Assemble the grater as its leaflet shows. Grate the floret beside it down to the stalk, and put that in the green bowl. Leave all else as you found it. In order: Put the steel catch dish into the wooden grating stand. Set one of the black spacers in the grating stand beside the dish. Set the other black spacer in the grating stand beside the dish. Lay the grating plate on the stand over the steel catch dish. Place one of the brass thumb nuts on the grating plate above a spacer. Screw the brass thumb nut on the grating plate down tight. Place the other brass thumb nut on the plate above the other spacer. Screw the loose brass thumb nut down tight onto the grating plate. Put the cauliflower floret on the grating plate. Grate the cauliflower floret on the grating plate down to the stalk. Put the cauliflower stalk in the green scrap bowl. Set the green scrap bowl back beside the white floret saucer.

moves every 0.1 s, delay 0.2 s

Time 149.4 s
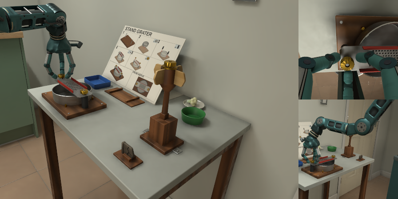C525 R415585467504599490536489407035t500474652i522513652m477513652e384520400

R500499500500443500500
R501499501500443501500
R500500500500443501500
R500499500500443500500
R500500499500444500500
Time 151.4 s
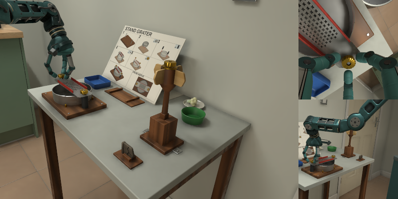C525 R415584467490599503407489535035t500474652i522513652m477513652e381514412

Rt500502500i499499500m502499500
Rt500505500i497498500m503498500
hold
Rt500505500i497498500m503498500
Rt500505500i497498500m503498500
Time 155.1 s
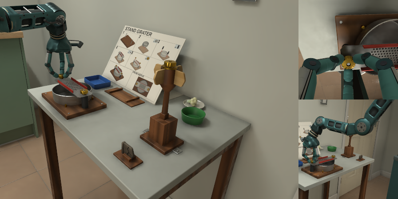C525 R414584468499599489503489401021t500482652i517510652m483510652e383521399

R501499498500516499500i488492494
Ri488492494
Ri488492494
Ri489492494
Rt500508496i491494495m509494495
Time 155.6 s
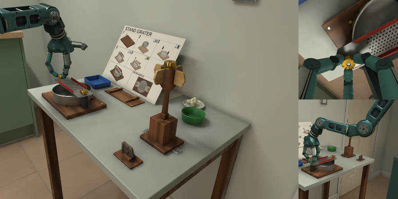C525 R415584468497599490475490404021t500482652i517510652m483510652e381521398

Rt500503499i497498499m503498499
Rt500499500i501500500m499500500
Rt500499500i501501500m499501500
Rt500498500i502501500m499501500
Ri502501500m498501500
Rt500495499i504502500m496502500
Rt500494499
Rt500496500m498501500
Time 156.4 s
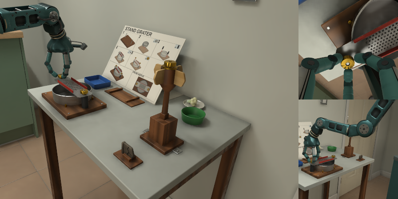C525 R415584467497599490475490404028t500478653i519511652m480511652e381521398

hold
R500500500500498500500
R500500500500487500500
R500500500500473500500
R500500500500458500500
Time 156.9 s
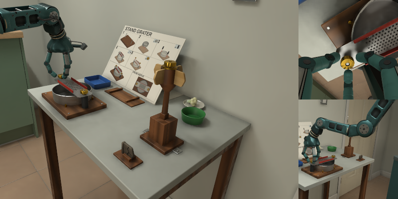C525 R415584467498599490481489402035t500474653i522513652m478513652e381521398

R500500500500449500500
R500499501500444500500
R500499500500443500500
R500499500500443500500
R501500500500443501500
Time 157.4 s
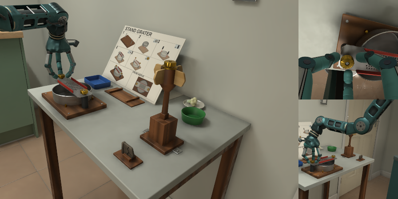C525 R415584467506599491554489417035t500474653i522513652m478513652e385519401

R501500500500443501500
R501500500500443500500
R500500500500444500500
R500499500500443500500
R499499500500443500500
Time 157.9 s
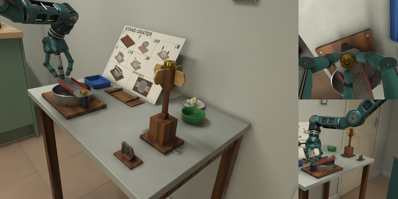C525 R415584467511599500599489501035t500474653i522513652m478513652e392511411

R499500500500443500500
R500500500499444500500
R500499500499444500500
R500499501500443500500
R500500500500443500500
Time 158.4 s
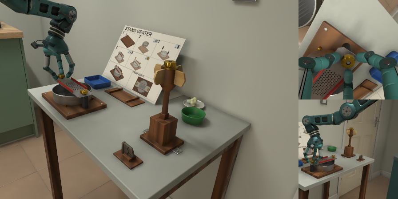C525 R415584467505599510545489589035t500474653i522513652m478513652e392502422

R500500500500443500500
R500500500500443500500
R500500500500443500500
R500500499500444499500
R499500500500444499500
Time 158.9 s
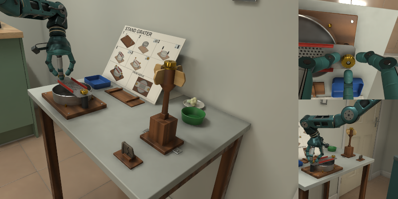C525 R415584468494599510449489585035t500474653i522513652m478513652e385508418

R499500500500445499500
R500500500500456500500
R500500499500470500500
R500500500500485500500
Rt500503500i498499500m502499500
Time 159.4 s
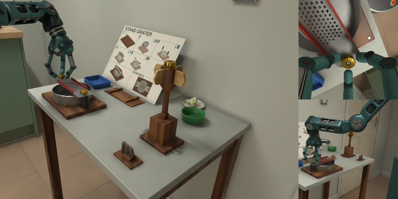C525 R415584467489599502403489521035t500474653i522513652m478513652e380516409

R500501500t500505500i496498500m504498500
Rt500505500
Rt500505500i496498500m504498500
Rt500505500i496498500m504498500
Rt500503500i496498500m504498500
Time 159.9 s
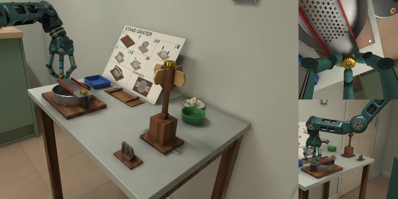C525 R415584467490599502402489516027t500479653i519511652m481511652e380517408

Rt500503499i497498499m503498499
Rt500507497i492495496m508495496
Rt500511495i487492493m513493493
Rt500511494i486492492m513492492
R500499500500502500500
R500499500500513500500m512493493
R500499499500527500500i487493493
R500499499500542500500
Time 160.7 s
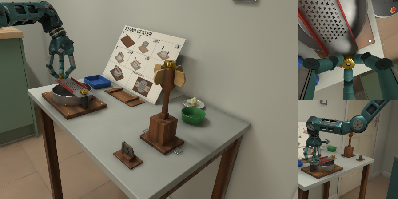C525 R415584467490599502402489519021t500481652i517510652m484509652e380517408

R500499500500551500500
R500499500500556500500
R500499500500557500500
R500499500500557500500
R500499501500557500500
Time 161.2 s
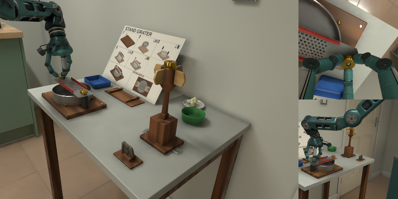C525 R415584467494599509446489584021t500481652i517510652m484509652e384510416

R500499501500557501500
R501499501500557501500
R501499501500557500500
R501499501501557500500
R501499501501557500500
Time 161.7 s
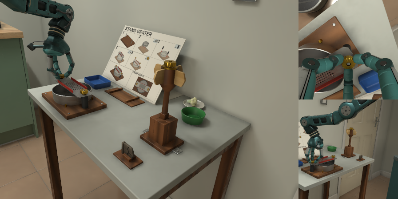C525 R414584467505600508550490586021t500481652i517510652m484509651e392501423

R501499501501557500500
R502499501501557500500
R502499501501557500500
R502499501501558499500
R502499501501558499500
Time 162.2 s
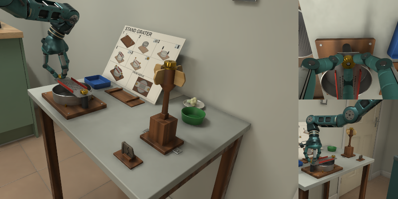C525 R414584467510599501598490515021t500481652i517510652m484509651e393507416

R502499500501558499500
R503499500501557499500
R503499500501557499500
R502498499501557499500
R502498499501558498500i488492494m511493495
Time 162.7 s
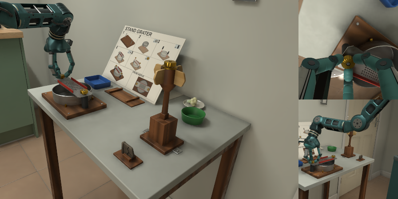C525 R414584467506599491566489425021t500481652i516509652m484509651e388516405

R502499499501555498500
R502498499501544498500i488492494m511493495
R502498499501530499500i489492494m511492494
R501499499501516499500i489492493m511492493
Ri488492493m511492493
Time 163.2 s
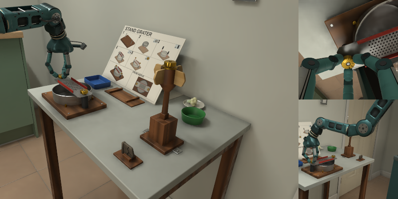C525 R414584467497599489484489402022t500481652i516509652m484509652e382521398

R501498499i488492494m511492494
Ri489492494m511492494
Rt500508497i491494496m508494496
Rt500503499i497498499m503498499
Rt500499500i501500500m499500500
Rt500499500
Rt500498499i501501499m499501499
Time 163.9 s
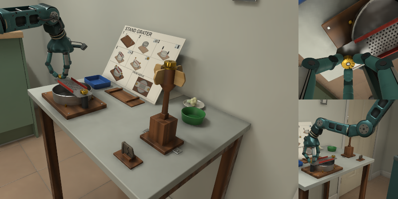C525 R414584467497599490475490404023t500480652i517510652m483510652e381522398

Rt500498499i502501499m498501499
Rt500497500i503502500m497502500
hold
R500500500500498500500i503502500
R500500500500487500500t500499500i502501500
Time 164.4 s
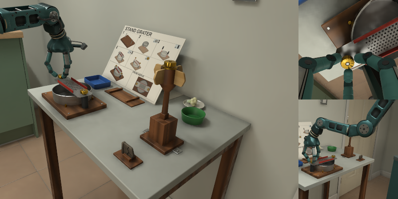C525 R415584467497599490475490404030t500476652i519511652m480512652e381522398

R500500500500473500500t500499500m499501500
R500500500500459500500t500499500i501501501
R500500500500449500500
R500500500500444500500
R500500500500443500500
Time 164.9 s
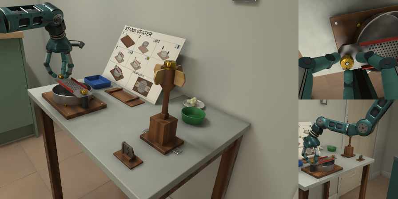C525 R415584467502599490517489402034t500475652i522513652m478513652e383521399

R500500500500443500500
R500499500500443500500
R501499500500443500500
R501499500500443501500
R500500500500444501500
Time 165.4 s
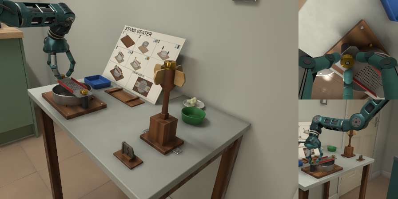C525 R415584467511599497595489471035t500474652i522513653m478513652e391513409

R500500500500444500500
R500500500500443500500
R500499500500443500500
R499499500500443500500
R499500500500443500500
